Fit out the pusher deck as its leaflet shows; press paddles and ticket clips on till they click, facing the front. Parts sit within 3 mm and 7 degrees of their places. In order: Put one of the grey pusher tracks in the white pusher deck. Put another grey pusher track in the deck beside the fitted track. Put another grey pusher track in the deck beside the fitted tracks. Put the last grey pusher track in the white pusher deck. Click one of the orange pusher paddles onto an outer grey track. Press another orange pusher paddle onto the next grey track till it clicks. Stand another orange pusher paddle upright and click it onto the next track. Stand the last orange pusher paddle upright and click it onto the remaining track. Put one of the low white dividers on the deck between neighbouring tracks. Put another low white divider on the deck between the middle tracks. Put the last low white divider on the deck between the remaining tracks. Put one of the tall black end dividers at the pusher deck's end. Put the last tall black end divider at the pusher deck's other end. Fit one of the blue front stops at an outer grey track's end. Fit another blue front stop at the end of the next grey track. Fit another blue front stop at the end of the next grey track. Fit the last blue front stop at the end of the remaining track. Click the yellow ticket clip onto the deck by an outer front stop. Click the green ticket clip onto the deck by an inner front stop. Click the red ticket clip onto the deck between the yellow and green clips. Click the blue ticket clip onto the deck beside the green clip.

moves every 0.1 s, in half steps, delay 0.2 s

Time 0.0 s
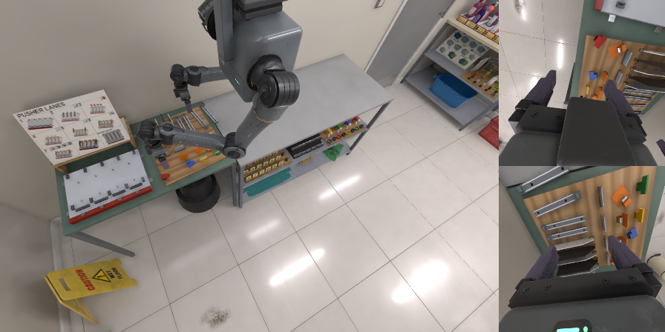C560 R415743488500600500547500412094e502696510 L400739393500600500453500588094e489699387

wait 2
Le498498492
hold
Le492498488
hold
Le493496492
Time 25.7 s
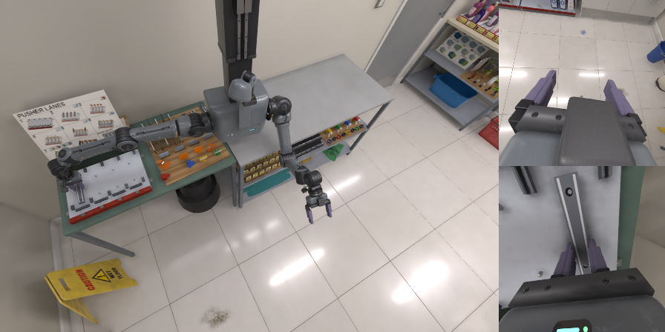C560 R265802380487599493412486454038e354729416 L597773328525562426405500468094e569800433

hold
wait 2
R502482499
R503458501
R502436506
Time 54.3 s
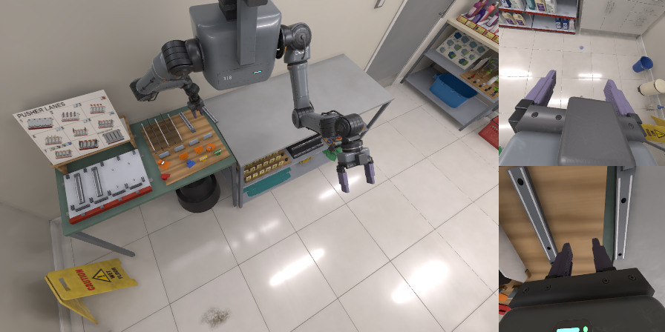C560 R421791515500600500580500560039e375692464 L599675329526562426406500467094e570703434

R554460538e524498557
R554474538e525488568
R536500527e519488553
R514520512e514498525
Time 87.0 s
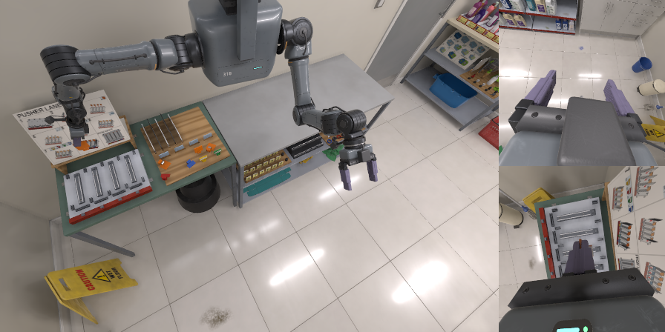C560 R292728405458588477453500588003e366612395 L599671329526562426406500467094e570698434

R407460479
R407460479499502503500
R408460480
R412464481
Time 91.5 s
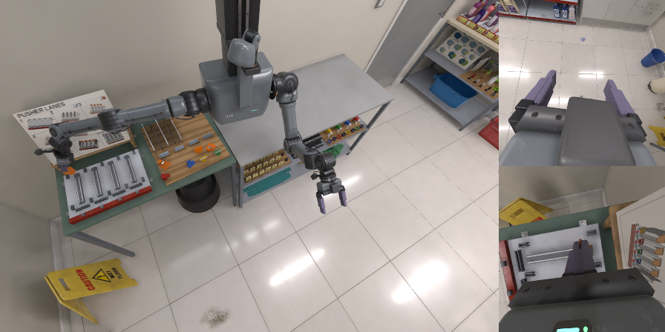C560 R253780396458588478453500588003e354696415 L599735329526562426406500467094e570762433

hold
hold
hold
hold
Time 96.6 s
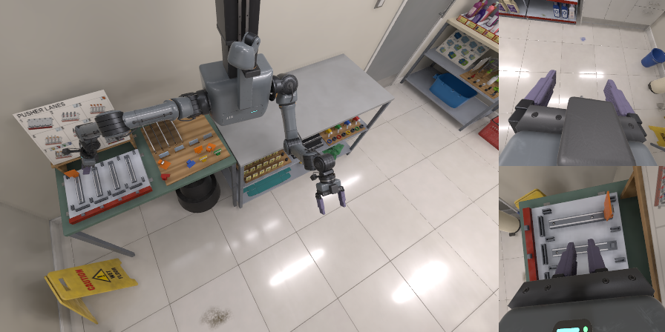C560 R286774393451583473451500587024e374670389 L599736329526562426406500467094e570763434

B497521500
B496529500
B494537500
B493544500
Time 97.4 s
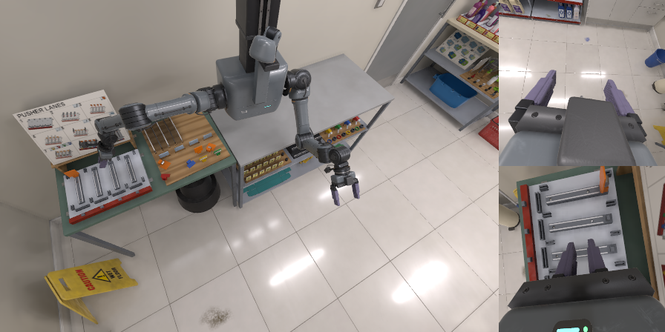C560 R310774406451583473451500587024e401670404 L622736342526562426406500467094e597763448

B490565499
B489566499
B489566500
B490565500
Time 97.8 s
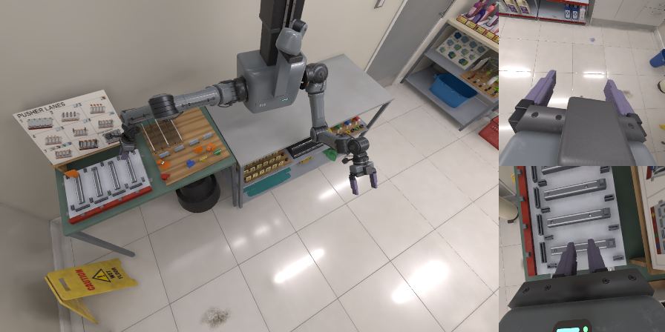C560 R336774420451583473451500587024e427670418 L648736355526562426406500467094e623763462

B490563500
R499500498 B491559500
B492554499
B492548499
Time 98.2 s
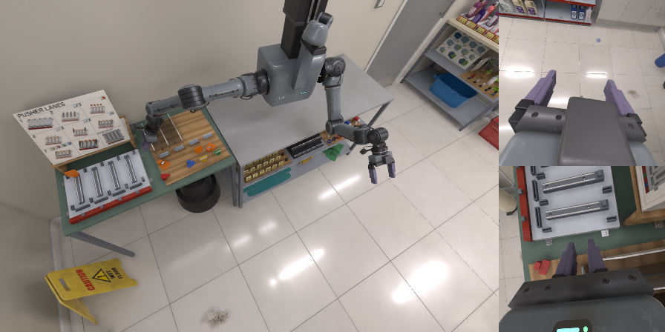C560 R362774434451583473451500587024e452670431 L674735370526562426406500467094e648763476

B493542500
B494535500
B496527500
B497519500
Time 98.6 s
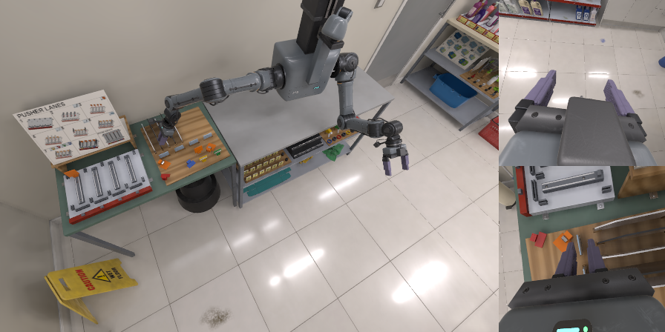C560 R380774445451583473451500587024e469670441 L692736380526562426406500467094e665763485

B498510500
hold
hold
hold
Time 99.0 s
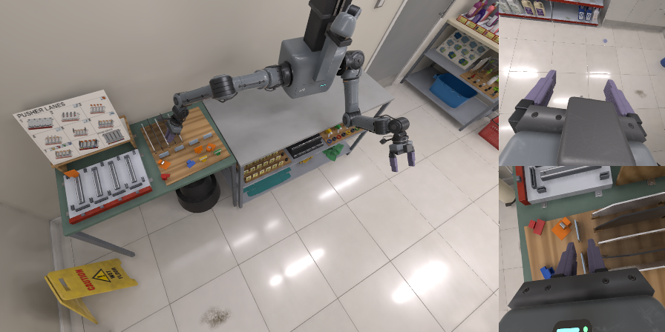C560 R386774448451583473451500587024e474670444 L699736383526562426406500467094e670763488

hold
hold
hold
hold
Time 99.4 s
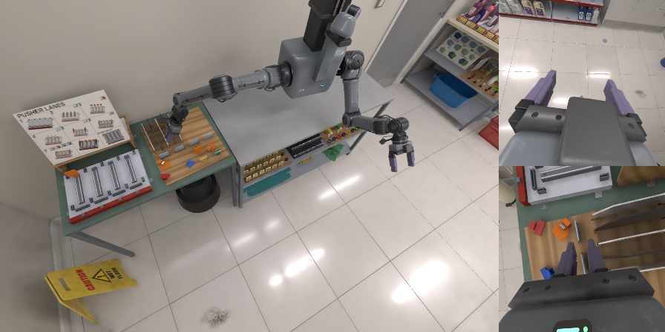C560 R386774448451583473451500587024e474670444 L698736383526562426406500467094e670763488

R524500497499498503500e508478504
R551502495e518464498
R573502492497498505500
R587502492496498508500
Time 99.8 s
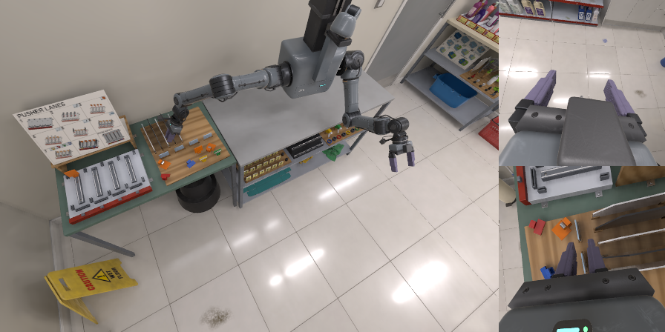C560 R390774448451582472451500587024e476666444 L698736383526562426406500467094e670763488

R598504491496498508500
R598504491496498508500e540474479
R592506492497498505500e536480480
R580510494497498503500e526488488
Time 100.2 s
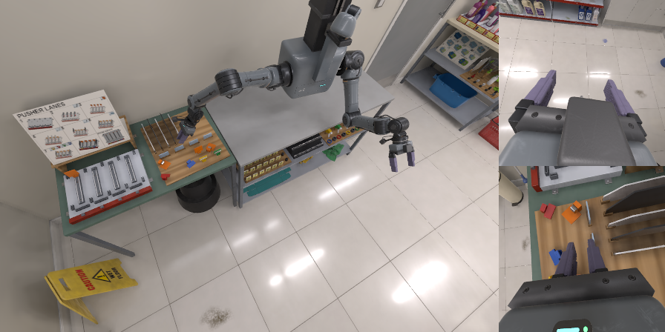C560 R409774446447579469450500586024e484658439 L698736383526562426406500467094e670762488

R551522497
R527530498
R510520499
R502508499500500500500
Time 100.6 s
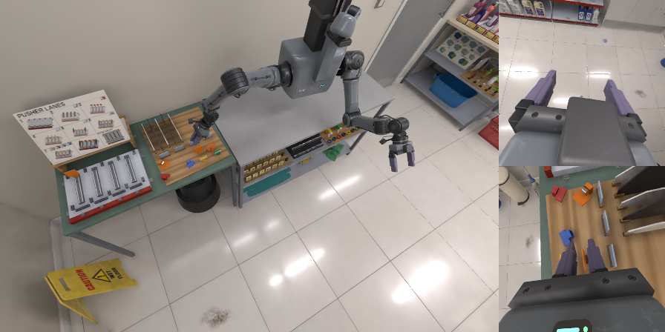C560 R424778445445577467449500586024e487658438 L698736383526562426406500467094e670763488

hold
hold
hold
hold
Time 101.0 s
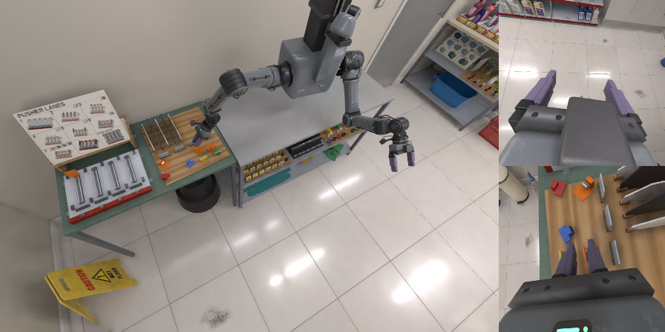C560 R425780445445577467449500586024e486659438 L698736383526562426406500467094e670763488

hold
R497500499
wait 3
R504518501500498500500
R506534500
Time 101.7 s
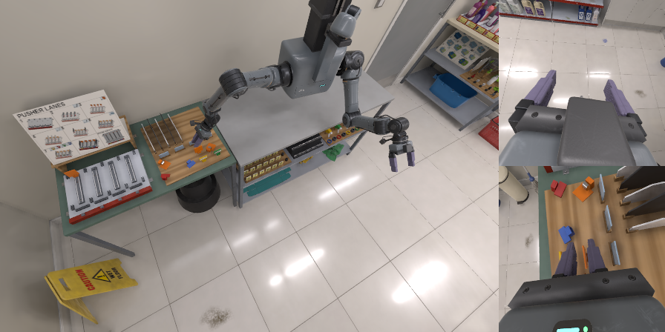C560 R425780445445577467449500586024e486659438 L698736383526562426406500467094e670763488

R504540501
R501538502e478530503
R500532500
R500522500
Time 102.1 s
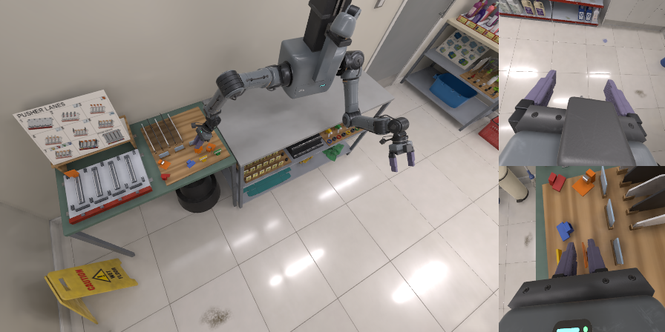C560 R425787445445577466448500585024e481664439 L698736383526562426406500467094e670763488

R500510500
R500504500
hold
R500500500500500500476
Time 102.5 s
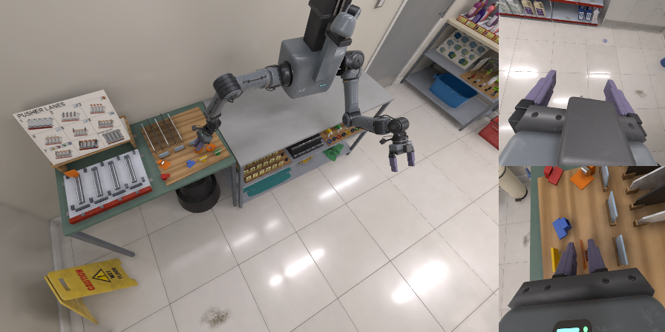C560 R425791445445577466448500585024e479666440 L698736383526562426406500467094e670763488

hold
hold
hold
hold
hold
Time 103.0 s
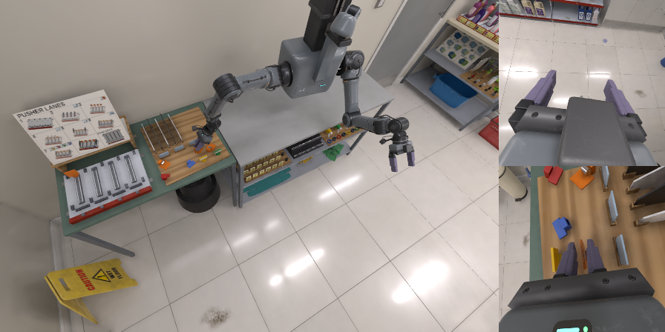C560 R425791445445577466448500585007e479666440 L698736383526562426406500467094e670763488

hold
hold
R496478499
R486456496
R460456487
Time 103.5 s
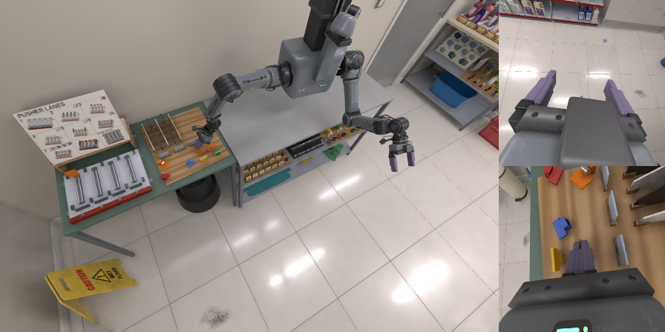C560 R425791445445577466448500585003e480665439 L698736383526562426406500467094e670763488

R435464480e508492498
R421474481e499504498
R421484481501502502500
R435492485501504502500
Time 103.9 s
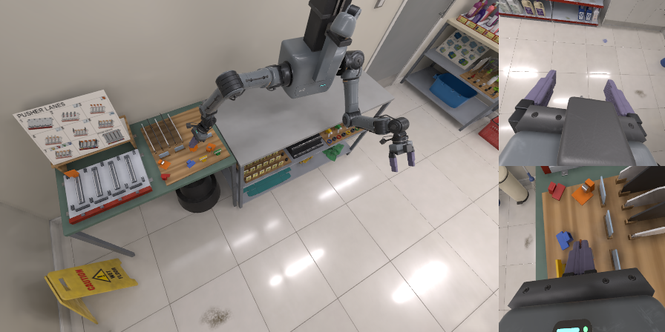C560 R415782442445577466448500585003e482663439 L698736383526562426406500467094e670763488

R452494488
R474496496
hold
hold
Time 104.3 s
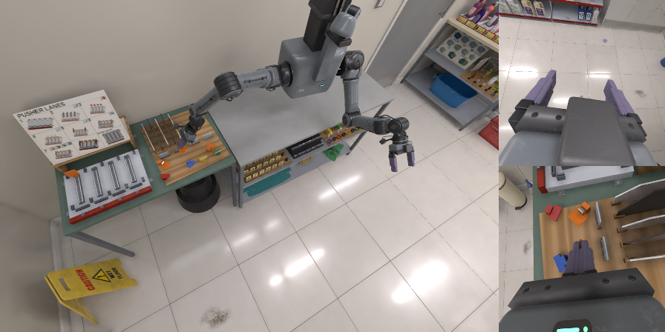C560 R401780438444576467449500586003e479664440 L698736383526562426406500467094e670763488

hold
B500499500
B501494500
B502485500
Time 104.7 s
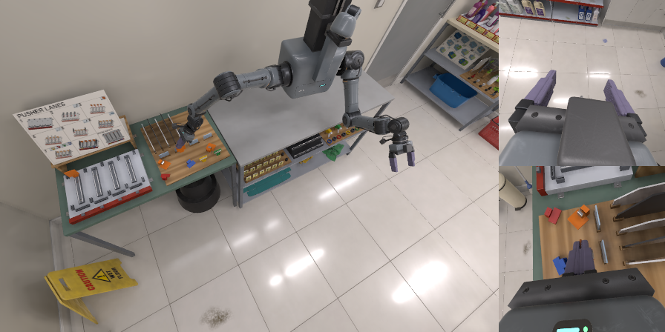C560 R401780439444576468449500586003e479664440 L698736383526562426406500467094e670763488

B504474500
B506463501
B507454501
B508447501
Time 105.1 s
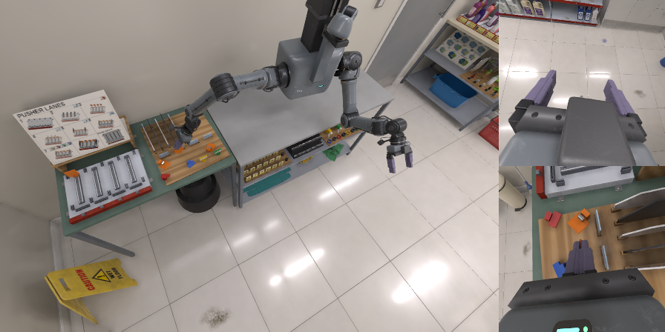C560 R394780435444576468449500586003e470664435 L691736379526562426406500467094e660763483

B509442501
B509439501
B509437501
B509436501
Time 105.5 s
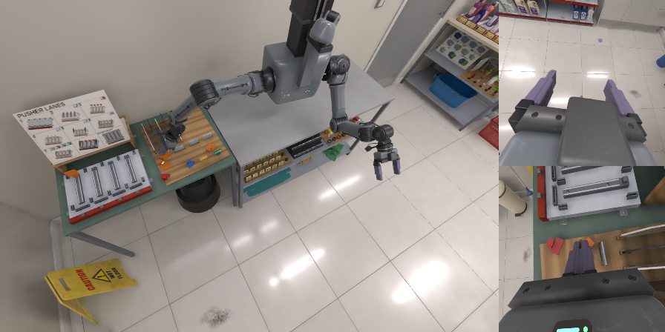C560 R372780422444576467449500586003e447664423 L669736368526562426406500467094e638763471

B509438501
B509443501
B508449501
B507456500
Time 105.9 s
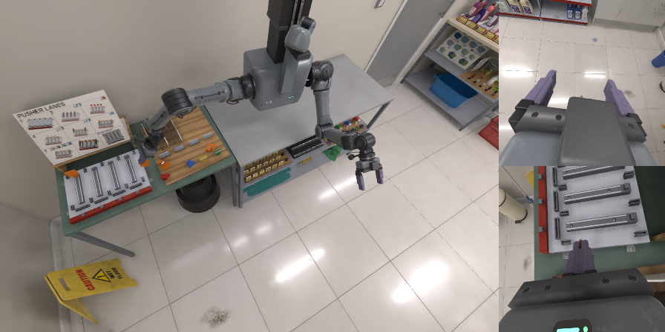C560 R347779408444576467449500586003e423664409 L644736355526562426406500466094e613763458

B506464500
B504473500
B502484501
hold
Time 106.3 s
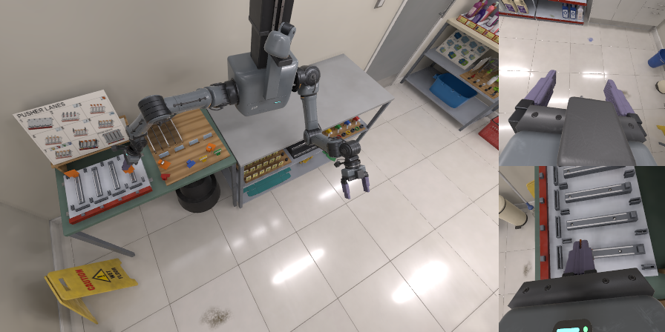C560 R330779399444576467449500586003e408664401 L628736345526562426406500466094e598763450

R505504503
hold
hold
hold
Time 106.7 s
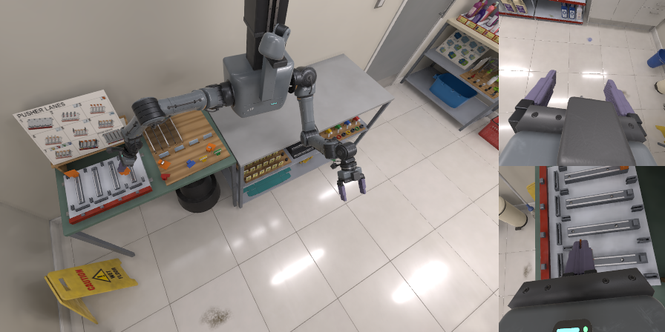C560 R329780398445576467448500586003e407664400 L627736345527562426406500466094e597763449

hold
hold
R479498500500502500500
R456494499
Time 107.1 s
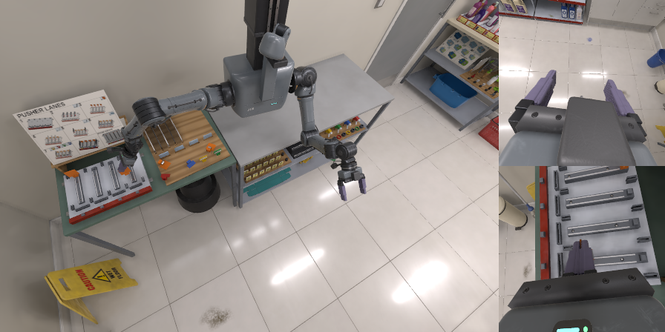C560 R329780398445576467449500586003e407664400 L626736345526562426406500466094e597763449

R435492501500502500500
R423492503500504500500
R417492509e467532521
R412490513500502500500e462538526
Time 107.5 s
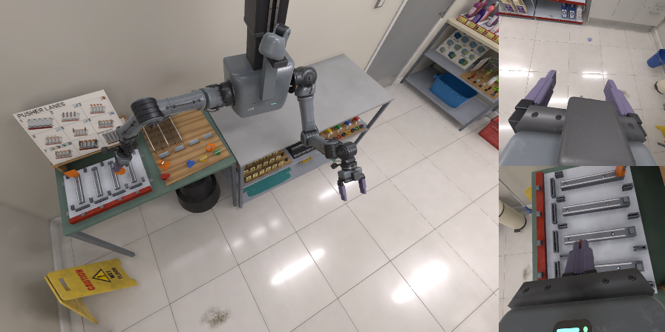C560 R318779398444577468450500587003e401668404 L626736345526562426406500466094e597763449

R407488518500502500500e460540533
R408488520498502501500e459546538
R409490524499502503500
R413492523501504502500
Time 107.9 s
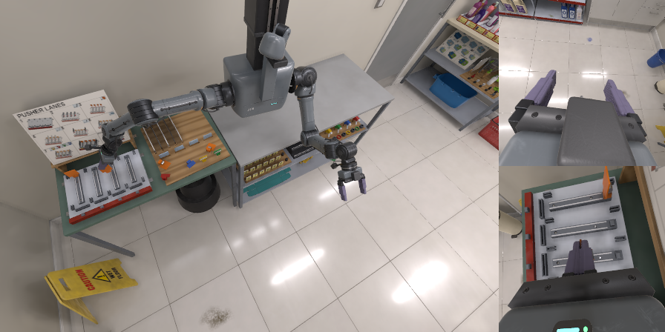C560 R297777401444577469452500588003e393677411 L626736345526562426406500466094e597763449

R419494521
R430500518
R455514512
R481524506
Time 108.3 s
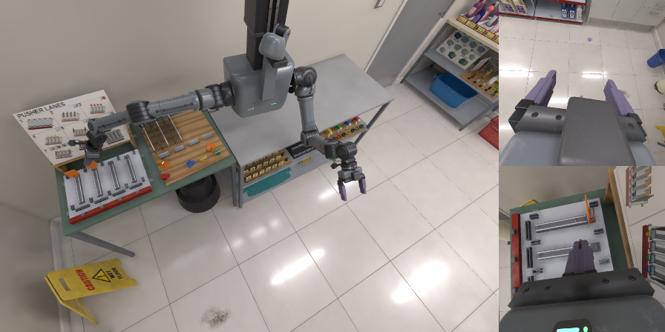C560 R279775406443577471453499588003e384690423 L626736345526562426406500466094e597763449

R494518500
R497506499
hold
hold
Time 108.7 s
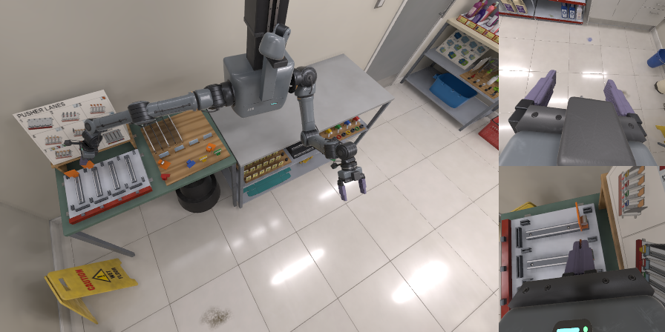C560 R274779407443577470453499588003e382695427 L626736345527562426406500466094e597763449

hold
hold
R502500499
hold
hold
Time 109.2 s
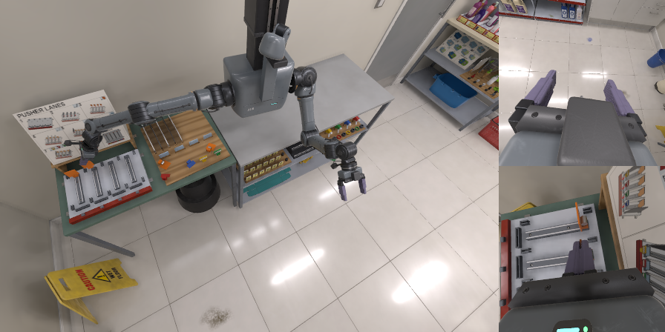C560 R274779407443576470453499588003e383694427 L626736345526562426406500466094e597763449

hold
R500512500499500498500
R500522500
R501524502
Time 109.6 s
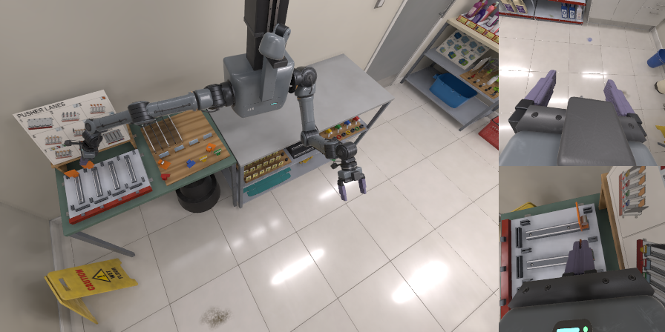C560 R274780407443577470453500588003e382695427 L626736345526562426406500466094e597763449

R501520502
R500514500
R500512500
R502516499
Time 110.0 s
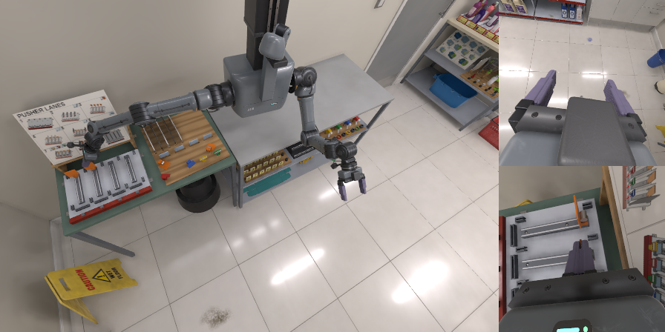C560 R274784407443577470453500588003e382698429 L626736345526562426406500466094e597763449

R504520501
R507524502
R508528504
hold
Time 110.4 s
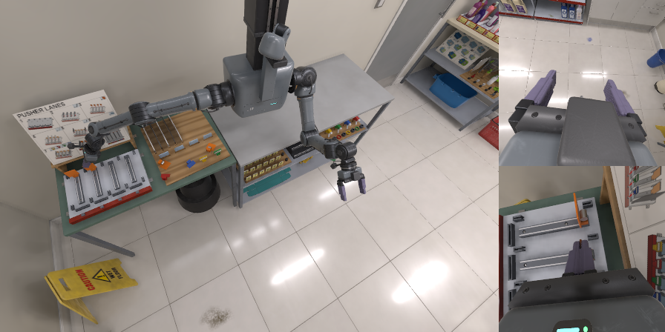C560 R274786407443577470453499588003e382698429 L626736345526562426406500466094e597763449

hold
hold
R505510503
R503496503
R501494502
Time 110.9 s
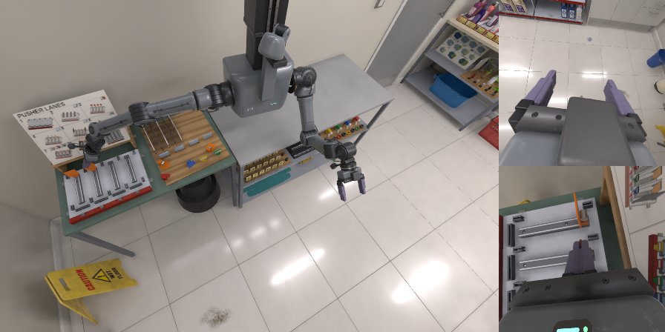C560 R274786407443576470453500588003e382698429 L626736345526562426406500466094e597763449

R500494500
R500496500499500498500
hold
hold
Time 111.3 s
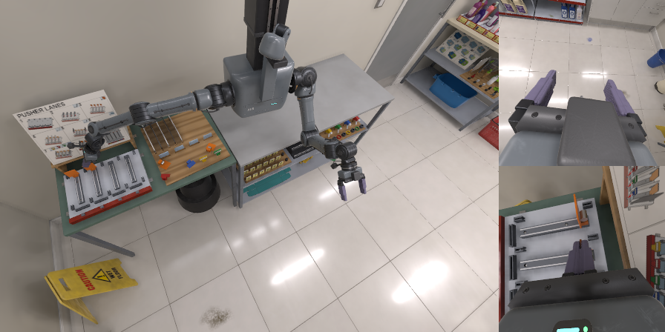C560 R274785407443577470453500588003e382698429 L626736345526562426406500466094e597763449

R501504502500500500521
R501508502
R502506499
hold
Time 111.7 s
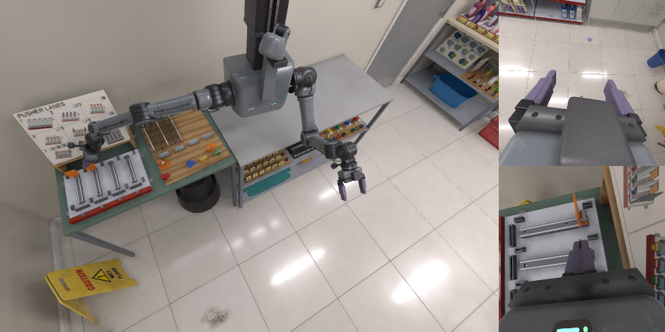C560 R274785407443577470454500589003e381699430 L626736345526562426406500466094e597763449

hold
hold
hold
hold
R503476501
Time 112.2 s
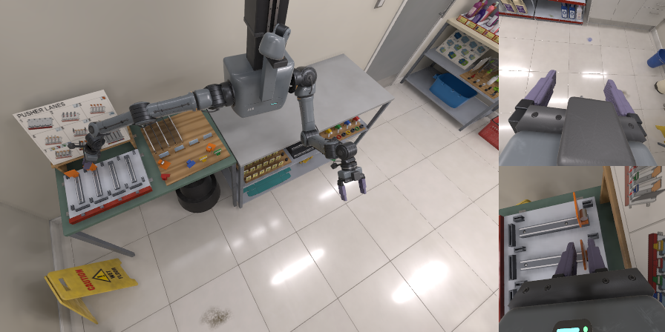C560 R275786407443577470453500589024e382699429 L626736345526562426406500466094e597763449

R509452501
R530450501499504503500
R555460508497508505500
R573468511494516508500
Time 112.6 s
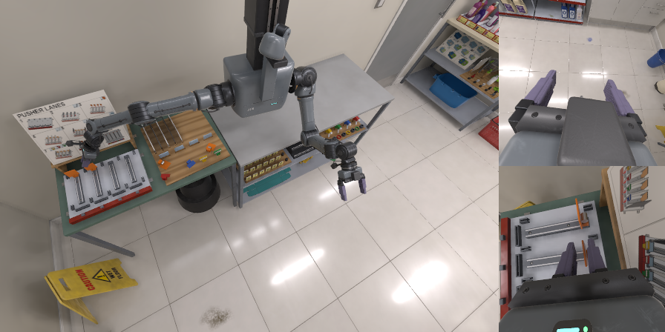C560 R278778408442576470455500589024e384690423 L626736345526562426406500466094e597763449

R582478514492524513500
R591486516490528516500e556430445
R598492518490530516500e555438454
R602496519489532512518e549444468
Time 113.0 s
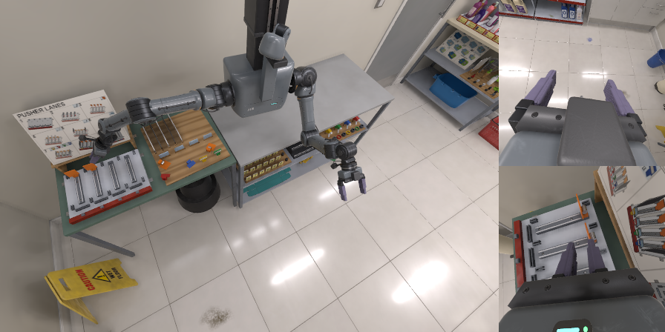C560 R295772411431568476470503595024e396672409 L626736345527562426406500466094e597763449

R605498520490534509500e544446480
R605502522492534507500e538452488
R607502519494532502500e534458494
R608504519497532497500e530464495
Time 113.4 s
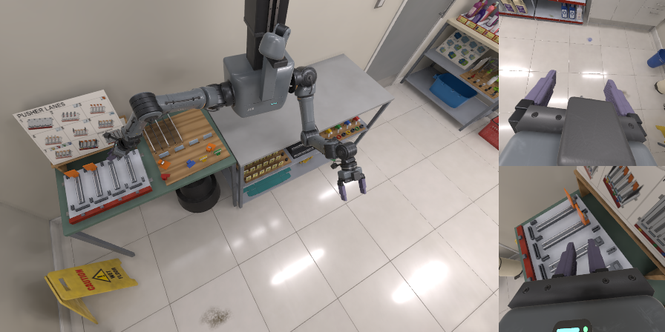C560 R319771415422561489493509599039e406660404 L626736345527562426406500466094e597763449

R607506521500534492500e530468495
R608508523503534489500e527476494
R610512522505534488500e520482496
R609520521508534487500e497492509
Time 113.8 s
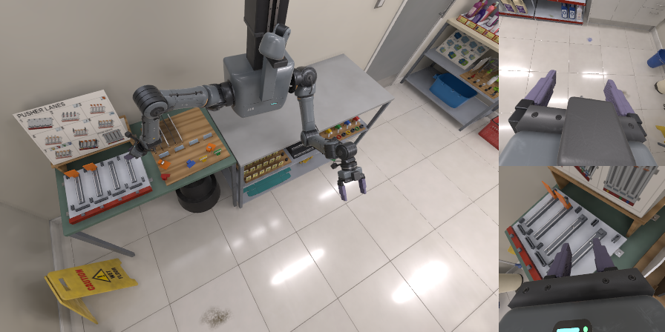C560 R343772420425565508518509598042e413653403 L626736345527562426406500466094e597763449

R607530521510530486500e485508507
R593542517508522491500e484534488
R571560512505512494500e478560477
R542566508
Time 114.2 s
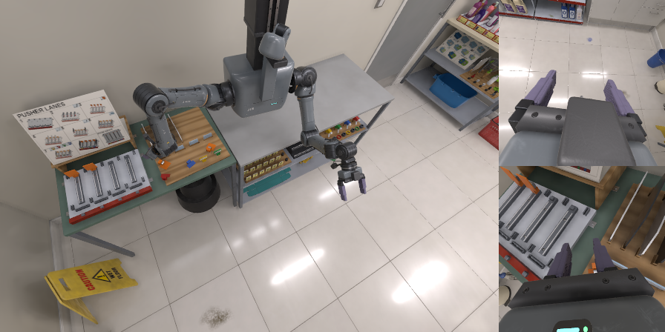C560 R366778425434570527539501592042e411655403 L626736345527562426406500466094e597763449

R516558503
R503540501
R499518498
R501504497500500500500
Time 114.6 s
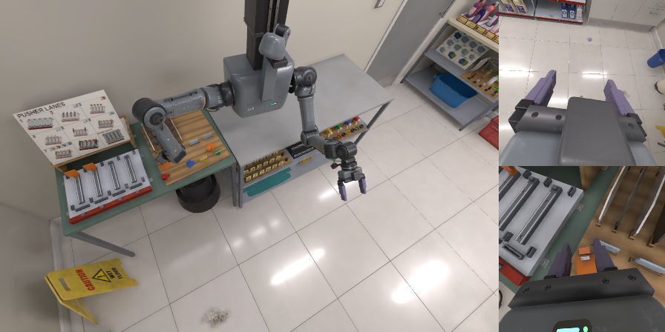C560 R371790426435571529541500591042e406668400 L626736345527562426406500466094e597763449

R500500500
hold
R500510500
R502526499500502500500
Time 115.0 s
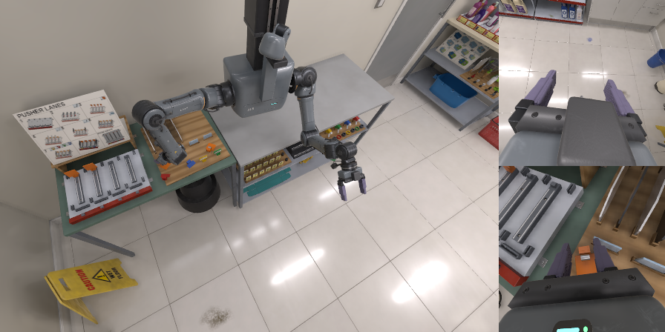C560 R371791426435571529541500591042e405668400 L626736345526562426406500466094e597763449

R503536501
R503540501
R500534500e473540515
R500526500e471530522
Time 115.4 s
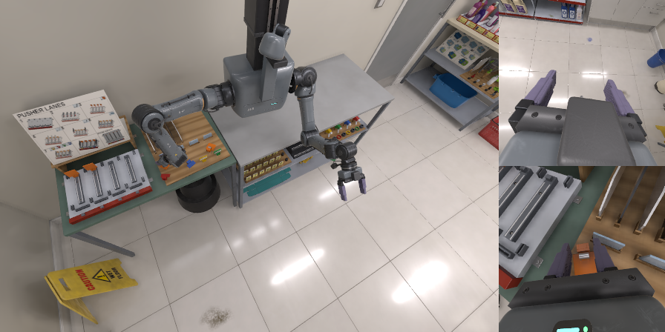C560 R372798426436571530542500591042e402676400 L626736345526562426406500466094e597763449

R500516500e483522514
Re494510506
hold
hold
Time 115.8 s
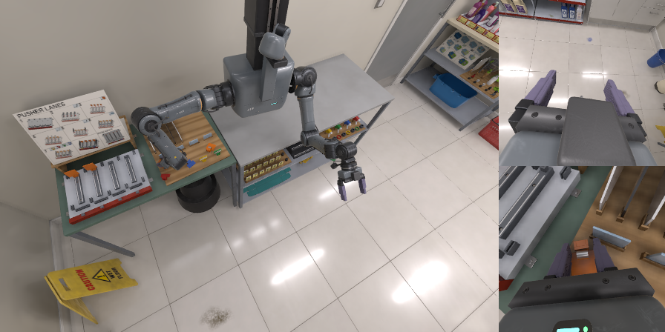C560 R372802426436571529542500591042e398681403 L626736345526562426406500466094e597763449

R500500500500500500460
R500502500500500500460
R500500500500500500460
hold
R500500500500500500464
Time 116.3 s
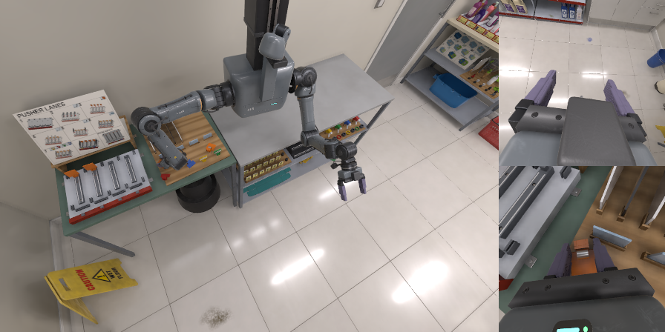C560 R372802426436571529542500591036e397681403 L626736345526562426406500466094e597763449

hold
hold
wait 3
R502480499499500498500
R502462499500500494500
